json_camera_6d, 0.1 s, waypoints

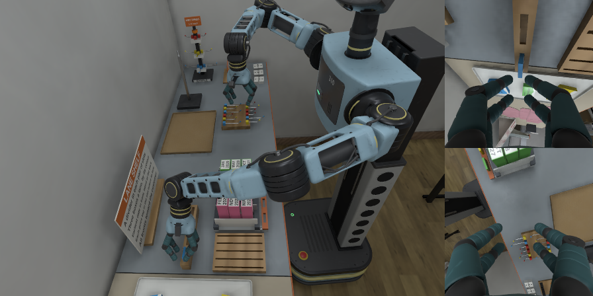R 71 -189 1016, 12 71 70, -94 -14 31, 49, tips 19 -33 131, 19 32 131, -19 32 131, -19 -33 131. L -124 316 793, -3 96 29, 100 4 -4, 17, tips 19 17 131, 19 -17 131, -19 -17 131, -19 17 131. Base. Camera 1656, -12 -71 -70
{"right": {"position": [0.071, -0.189, 1.016], "rotation": [-0.321, 0.692, -0.647, -0.939, -0.144, 0.312], "gripper": 0.049, "thumb": [0.019, -0.033, 0.131], "index": [0.019, 0.032, 0.131], "middle": [-0.019, 0.032, 0.131], "ring": [-0.019, -0.033, 0.131]}, "left": {"position": [-0.124, 0.316, 0.793], "rotation": [0.047, -0.291, 0.955, 0.998, 0.044, -0.036], "gripper": 0.017, "thumb": [0.019, 0.017, 0.131], "index": [0.019, -0.017, 0.131], "middle": [-0.019, -0.017, 0.131], "ring": [-0.019, 0.017, 0.131]}, "base": [0.000, 0.000, 0.000]}

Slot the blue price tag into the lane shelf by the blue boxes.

{"right": {"position": [0.071, -0.189, 1.017], "rotation": [-0.321, 0.693, -0.646, -0.940, -0.148, 0.308], "gripper": 0.050, "thumb": [0.019, -0.033, 0.131], "index": [0.019, 0.033, 0.131], "middle": [-0.019, 0.033, 0.131], "ring": [-0.019, -0.033, 0.131]}, "left": {"position": [-0.124, 0.316, 0.794], "rotation": [0.052, -0.289, 0.956, 0.998, 0.056, -0.037], "gripper": 0.017, "thumb": [0.019, 0.017, 0.131], "index": [0.019, -0.017, 0.131], "middle": [-0.019, -0.016, 0.131], "ring": [-0.019, 0.017, 0.131]}, "base": [-0.001, 0.000, 0.000]}
